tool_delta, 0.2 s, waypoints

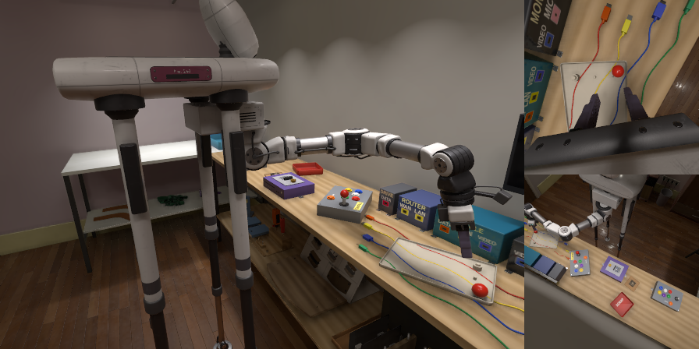R 491 408 629, 23 97 -12, -48 1 -88, 44. Base. Camera 525, -1 31 95, 100 3 0

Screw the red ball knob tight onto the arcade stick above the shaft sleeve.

R500500499500500500500 B500487500
